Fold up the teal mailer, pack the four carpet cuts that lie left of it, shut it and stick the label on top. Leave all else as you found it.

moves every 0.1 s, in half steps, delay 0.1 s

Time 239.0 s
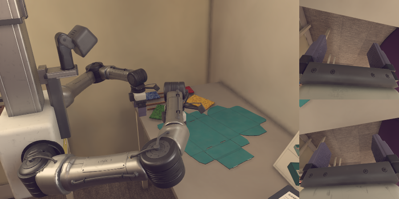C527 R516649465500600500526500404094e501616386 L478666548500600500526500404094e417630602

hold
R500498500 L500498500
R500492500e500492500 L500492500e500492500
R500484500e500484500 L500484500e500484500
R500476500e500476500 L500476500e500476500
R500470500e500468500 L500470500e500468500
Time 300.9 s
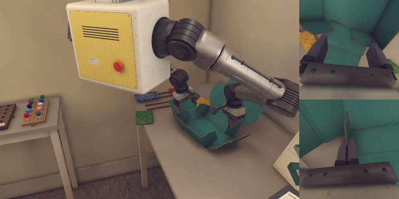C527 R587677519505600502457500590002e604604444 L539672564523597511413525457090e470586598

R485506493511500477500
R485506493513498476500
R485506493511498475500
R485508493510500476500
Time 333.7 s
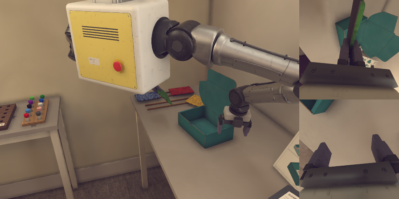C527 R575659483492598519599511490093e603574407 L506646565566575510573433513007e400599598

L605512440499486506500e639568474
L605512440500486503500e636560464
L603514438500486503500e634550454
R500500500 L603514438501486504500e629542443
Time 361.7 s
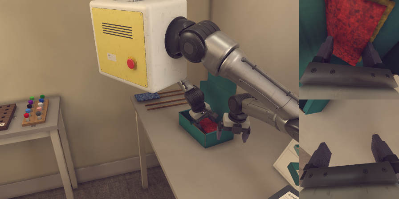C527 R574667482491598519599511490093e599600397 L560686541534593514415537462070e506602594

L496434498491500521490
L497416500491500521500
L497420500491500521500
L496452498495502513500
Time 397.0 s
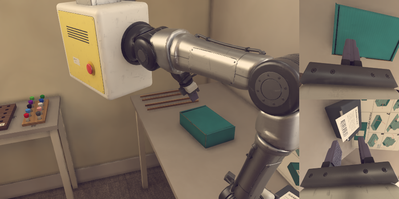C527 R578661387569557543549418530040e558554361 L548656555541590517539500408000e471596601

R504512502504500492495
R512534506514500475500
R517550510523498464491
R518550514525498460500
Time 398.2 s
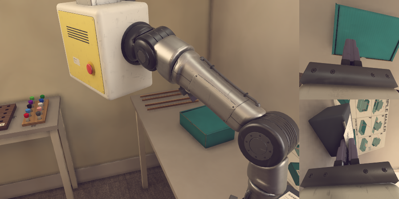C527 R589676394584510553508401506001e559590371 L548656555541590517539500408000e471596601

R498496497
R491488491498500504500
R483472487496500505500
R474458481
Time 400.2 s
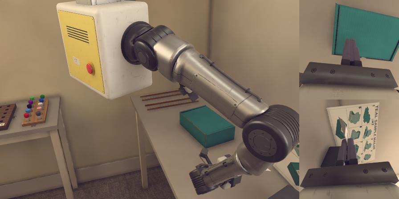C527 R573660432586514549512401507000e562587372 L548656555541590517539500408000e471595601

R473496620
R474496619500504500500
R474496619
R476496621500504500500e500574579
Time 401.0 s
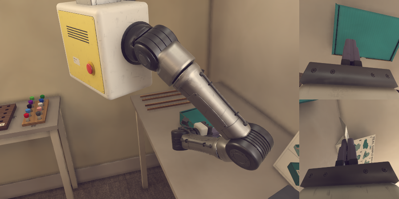C527 R561659486589514543513401506000e562618402 L548656555541590517539500408000e471595601

R474496622501504502500e480552606
R474496619500504500500e476544608
R476496618e472538609
R479504608500502500500e468528599
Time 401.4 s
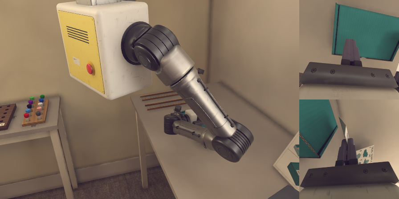C527 R556658512591514540513401506000e557629424 L548656555541590517539500408000e471596601

R483518593500502500500e467522588 L506502498498500501500
R491536570500502500500e469518566 L539506489496500508500
R498550546e472514547 L573512482495500513500
R500550520 L595512474493500517500
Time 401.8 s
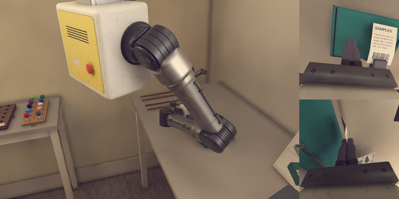C527 R553663530591514538513401505000e550634443 L553657554537592515539500408000e473595599

R494544502 L590518470491500519500
R489536495 L560542447488500528500
R492528496 L530566425485500538500
R498516497 L509570437483500539500
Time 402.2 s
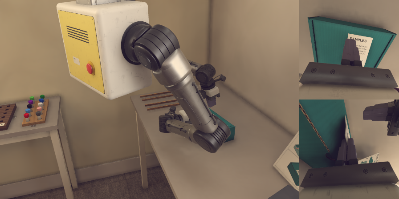C527 R552672532591514538513401505000e546637446 L569664545520598508539500408000e490596584

L500560468484500533500
L495544493492500520500
L497528500
L499514498
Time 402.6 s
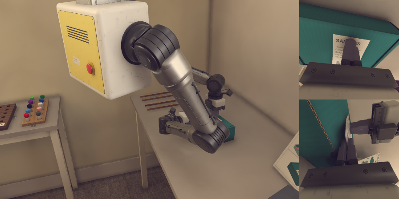C527 R551673532591514539513401505000e545637446 L569675539499600500539500408000e498602569

hold
hold
R499500498500500500510
R499500498500500500508
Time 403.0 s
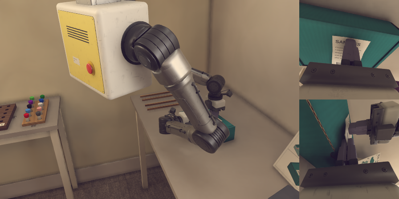C527 R552673532591514539513401505000e545637446 L569676539500600500539500408000e498602568

hold
hold
hold
hold
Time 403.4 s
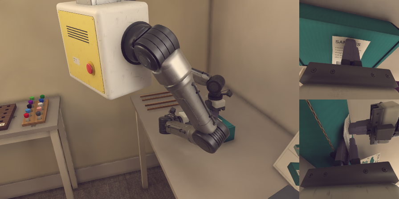C527 R552673532591514539513401505006e545637446 L569676539500600500539500408000e498603568

R499500498500500500506
hold
hold
hold
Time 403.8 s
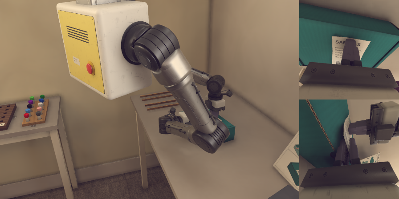C527 R551673532591514539513401505008e545637446 L569676539500600500539500408000e498603568

hold
hold
R485502493
R460500482
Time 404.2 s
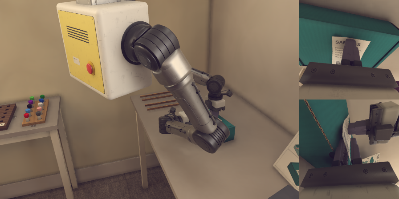C527 R551673532591514539513401505011e545637446 L569676539500600500539500408000e498603568

R428482468500500500509 L496500498
R400452456e447528460 L489490495
R414442463e440530454 L476486490
R457466481e463516472 L460490485e482496533
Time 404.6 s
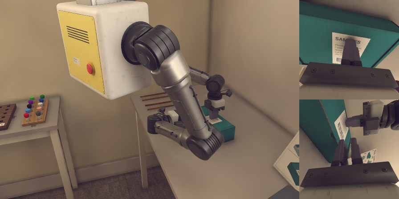C527 R536666525591514539513401506012e539641442 L568674538500600500539500408000e498602569

L460504485
L476518490
L488518494
L491496494
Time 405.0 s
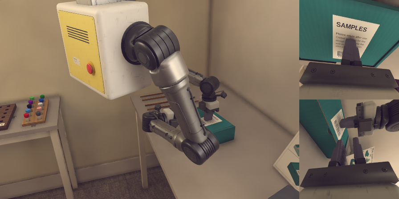C527 R533663524591514539513401505020e534643438 L561676536500600501539500408000e494603574

L479486491
L458488483
L456504483
L472520488
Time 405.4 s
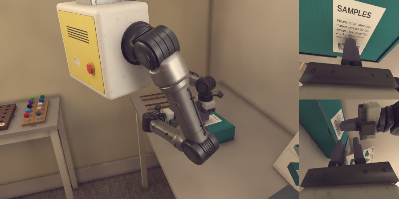C527 R533663524591514539512401505020e534643438 L555674533500600500539500408000e492604577

L489522495
L499512498
hold
L499510498498500501500
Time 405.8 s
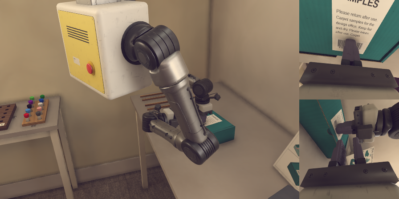C527 R533663524591514539512401505020e534642438 L553676532500600501539500408000e490606577

hold
R509496474500494503520e504498458 L490486507503500490512
R524488431498482504500e531484399 L475442520511500475500
R536484396497472502540 L459408532515500462540
R543480388500468500500 L447404543515500460540e438456589
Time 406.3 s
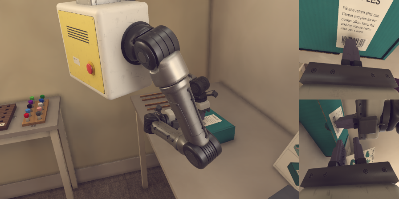C527 R534663520590515541514401506021e537641429 L552674533506600502539500408000e486604583

R541480389502468499540 L435412556517500461540
R541480389502468496536 L426418565517500461540
R529486413502476496500 L439442549513500471540
R514492458502488499500 L469472525507500485540
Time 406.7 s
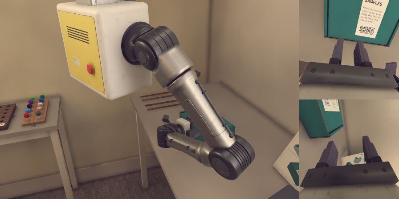C527 R544658494576515563511401509062e552625400 L537652545538591515539499408031e470595601

R504498492 L494492509502500496540
hold
hold
hold
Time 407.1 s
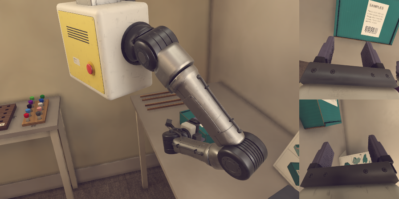C527 R546657488572514568510401509080e555620395 L533648548544588518539500408063e465594605

hold
hold
hold
hold
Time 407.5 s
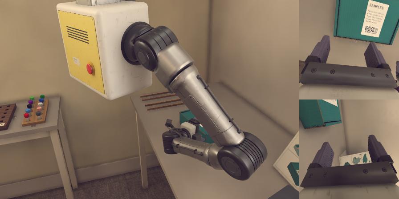C527 R546657488573514567510401509080e555620395 L533648548543588518539500408080e465594605

hold
hold
hold
hold
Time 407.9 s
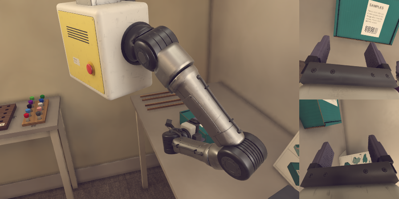C527 R546657488573514567510401509080e555620395 L533648548543588518539500408080e465594605

hold
hold
hold
hold
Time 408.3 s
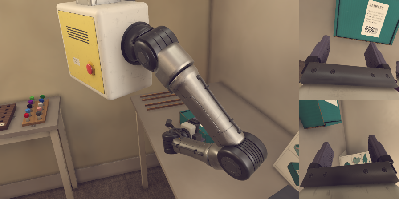C527 R546657488573514567510401509080e555620395 L533648548543588518539500408080e465594605

done
